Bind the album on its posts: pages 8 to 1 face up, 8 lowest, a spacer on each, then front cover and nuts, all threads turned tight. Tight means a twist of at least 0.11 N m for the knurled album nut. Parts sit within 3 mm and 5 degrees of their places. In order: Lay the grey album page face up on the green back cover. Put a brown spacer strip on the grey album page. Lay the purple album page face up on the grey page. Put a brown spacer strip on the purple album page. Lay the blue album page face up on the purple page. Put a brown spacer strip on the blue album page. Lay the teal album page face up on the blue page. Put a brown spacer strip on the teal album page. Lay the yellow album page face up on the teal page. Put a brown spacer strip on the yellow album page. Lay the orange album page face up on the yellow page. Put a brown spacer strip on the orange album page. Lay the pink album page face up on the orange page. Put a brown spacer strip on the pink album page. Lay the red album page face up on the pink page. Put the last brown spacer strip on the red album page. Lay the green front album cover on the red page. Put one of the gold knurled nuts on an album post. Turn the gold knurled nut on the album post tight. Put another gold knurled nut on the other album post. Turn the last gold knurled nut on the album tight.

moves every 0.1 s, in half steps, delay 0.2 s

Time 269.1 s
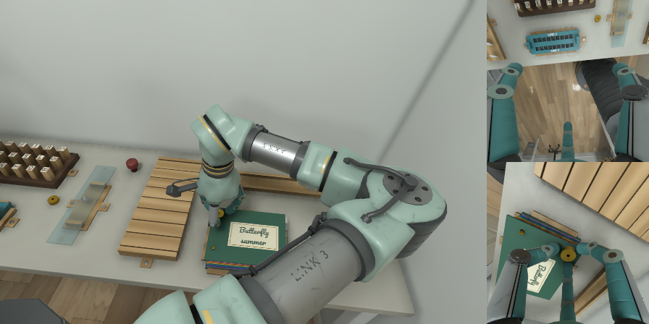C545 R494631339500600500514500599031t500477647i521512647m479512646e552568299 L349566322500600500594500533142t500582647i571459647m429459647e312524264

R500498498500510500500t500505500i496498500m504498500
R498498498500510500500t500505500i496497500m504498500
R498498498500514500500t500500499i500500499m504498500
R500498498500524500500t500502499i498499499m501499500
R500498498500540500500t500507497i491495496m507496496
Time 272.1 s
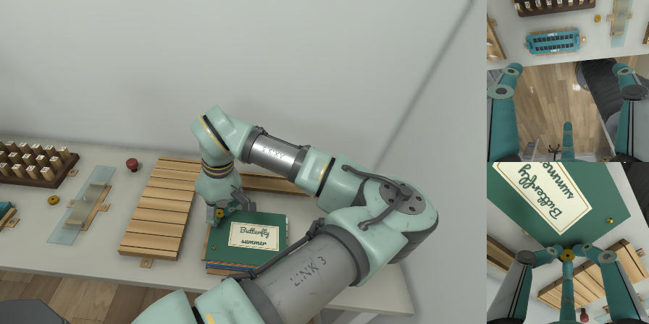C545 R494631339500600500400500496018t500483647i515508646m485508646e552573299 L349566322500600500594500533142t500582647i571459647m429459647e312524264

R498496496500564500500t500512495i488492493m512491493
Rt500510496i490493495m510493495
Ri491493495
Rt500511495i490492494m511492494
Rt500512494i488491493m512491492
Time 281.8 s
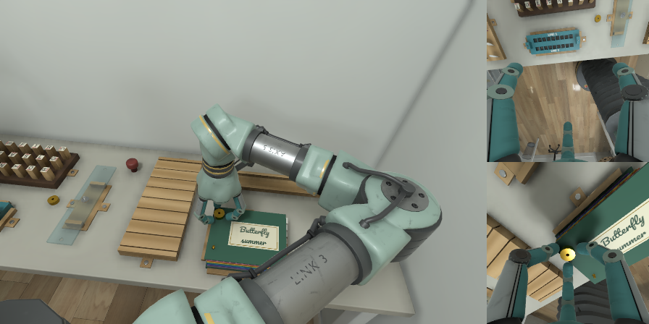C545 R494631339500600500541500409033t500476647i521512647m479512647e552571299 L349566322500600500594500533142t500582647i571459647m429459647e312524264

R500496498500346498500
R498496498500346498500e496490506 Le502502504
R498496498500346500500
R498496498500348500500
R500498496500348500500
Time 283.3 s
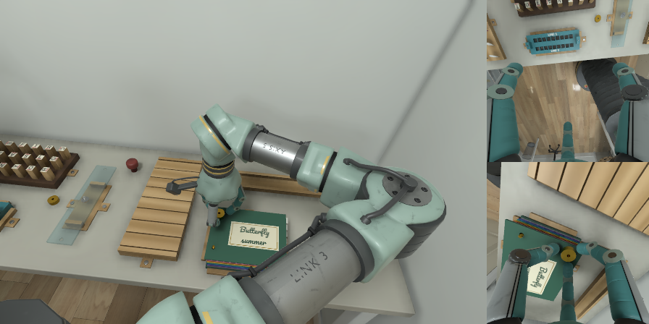C545 R494631339500600500520500598033t500476647i521512647m479512647e552569299 L349566322500600500594500533142t500582647i571459647m429459647e312524264

R500498498502502500500t500504500i496498500m504497500
R500498498502506500500t500505500i495497500m505497500
R500498498500510500500t500505500i495497500m505497500
R500498498500510500500t500505500i495497500m505497500
R500496498500512500500t500505500i495497500m505497500
R500496498500512500500t500501500i497499499m503499499
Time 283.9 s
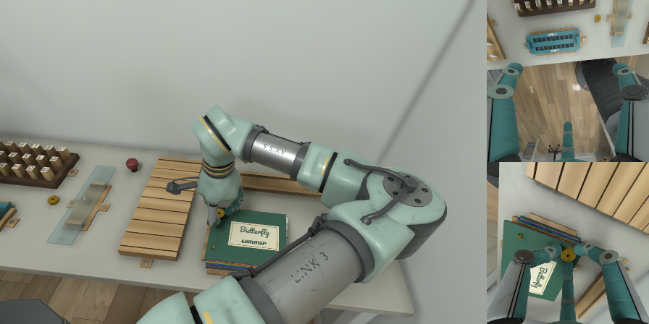C545 R494631339500600500524500597022t500481647i517509647m484509647e552569299 L349566322500600500594500533142t500582647i571459647m429459647e312524264

R500498498500524500500t500505497i491496495m508495495
R498500498500540500500t500510494i485492491m514492491
R498498498500574500500t500513493i482491489m517490490
R498498498500608500500m516491491
R498496498500634500500e498498506
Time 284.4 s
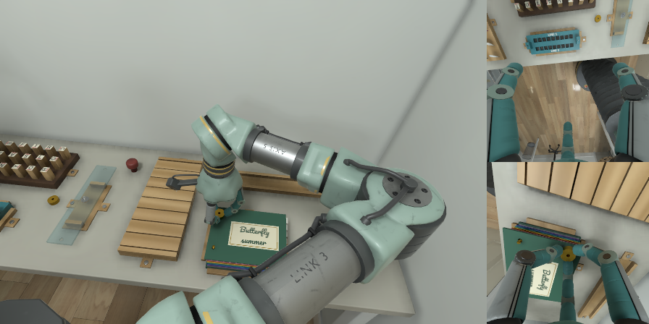C545 R494632339500600500549500587018t500483646i515508646m485508646e552569299 L349566322500600500594500533142t500582647i571459647m429459647e312524264

R498496498500646500500
R500496498500650500500i483491491
R500496498500652500500
R500496498500652500500
R500496498500652500500
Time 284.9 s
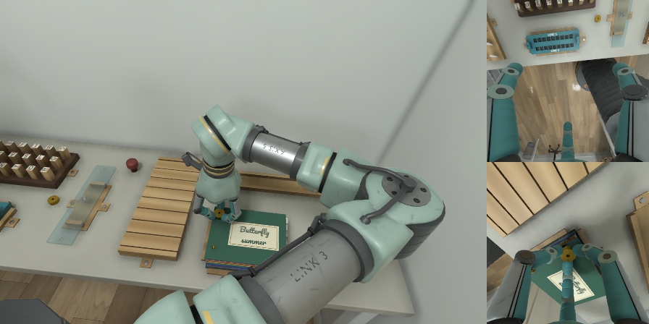C545 R494632339500600500600500509018t500483646i516508646m486508646e552569299 L349566322500600500594500533142t500582647i571459647m429459647e312524264

R500496498500652500500
R500496496500652500500
R500496496500652500500
R500496496500652500500
R500496496500654500500
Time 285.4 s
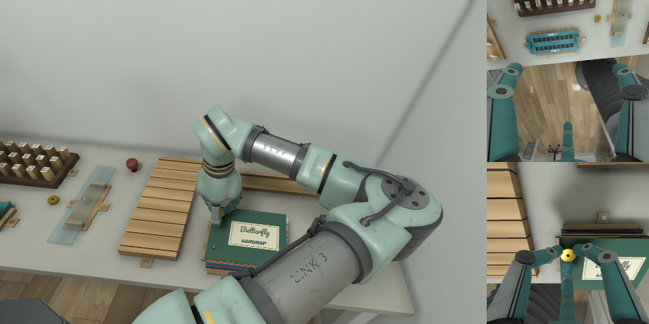C545 R494632339500600500568500427018t500483646i516508646m486508646e552571299 L349566322500600500594500533142t500582647i571459647m429459647e312524264

R500496496500654500500
R500496498500654500500e498500506
R500496498500652500500
R500496498500652500500
R500496496500652500500
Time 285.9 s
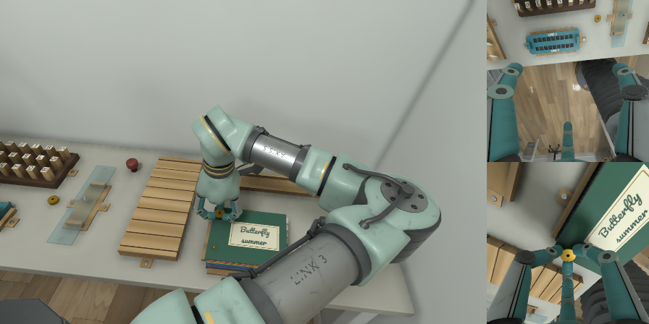C545 R494632339500600500473500404018t500483646i515508646m485508646e552571299 L349566322500600500594500533142t500582647i571459647m429459647e312524264

R500496496500652500500
R500496496500652500500
R500496496500652500500
R500496496500652500500
R498496496500652500500
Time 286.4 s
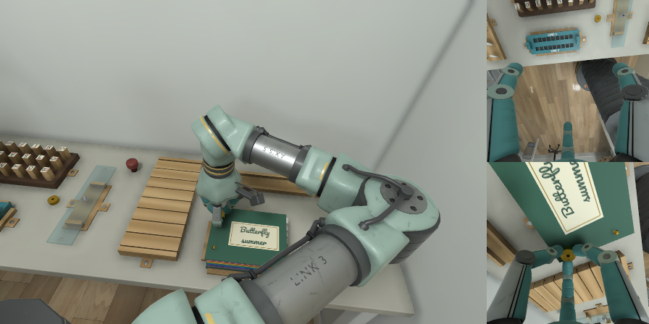C545 R494632339500600500404500472018t500483646i515508646m485508646e552572299 L349566322500600500594500533142t500582647i571459647m429459647e312524264

R498496498500646500500
R498496498500608500500
hold
hold
hold
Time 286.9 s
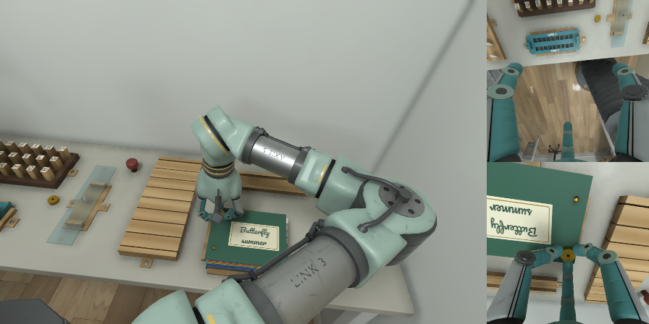C545 R494632339500600500415500553018t500483646i516508647m486508646e552574299 L349566322500600500594500533142t500582647i571459647m429459647e312524264

hold
hold
R500496498500498500500t500509496i487494493m512494494
R498494498500492500500t500503499i495498498m504498498
R498494498500480500500t500499500i501500500m499500500
R498494496502460500500t500498500i502501500m498501500
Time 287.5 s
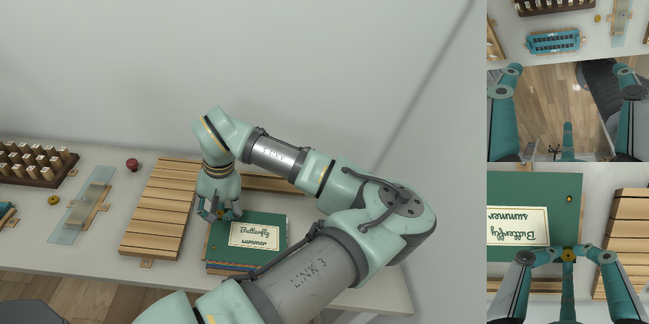C545 R494632339500600500416500554020t500482646i516508647m485508647e552574299 L349566322500600500594500533142t500582647i571459647m429459647e312524264

R500496496502426500500t500497500i503501500m498502500
R500496496500390500500t500496500i503502500m497503500e498490504
R500498498500366500500t500496500i503503500m496503500
R500496498500354500500
R500498498500350500500
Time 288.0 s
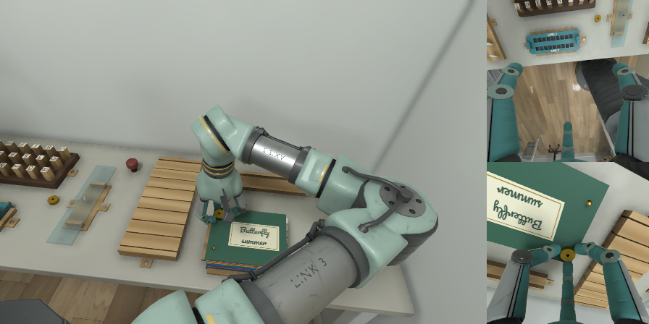C545 R494631339500600500400500508029t500477646i520511647m481511647e552573299 L349566322500600500594500533142t500582647i571459647m429459647e312524264

R500498498502348498500
R498498498502346498500
R498496498502346500500
R498496496500346500500
R500496496500348498500
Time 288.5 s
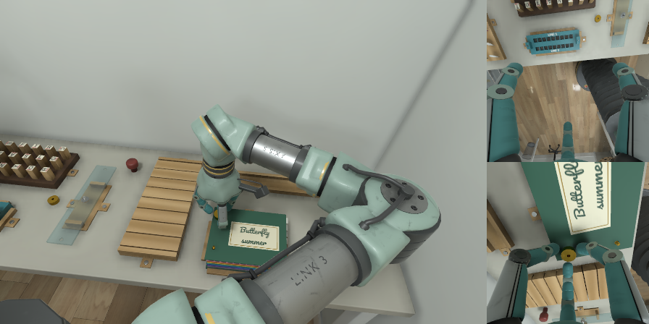C545 R494632339500600500441500419032t500476646i521512647m479512647e552572299 L349566322500600500594500533142t500582647i571459647m429459647e312524264

R500496498500348498500
R500496498500348498500
R498498498500346500500
R498498498500346500500
R498496498500346500500e500490504
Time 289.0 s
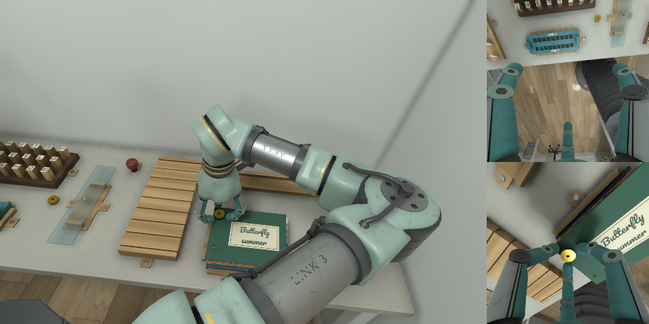C545 R494631339500600500538500407032t500476646i521512647m479512647e552571299 L349566322500600500594500533142t500582647i571459647m429459647e312524264

R500496496500346500500
R500496496500348500500
R500498496500348500500
R500498498502348500500
R498498498502346500500
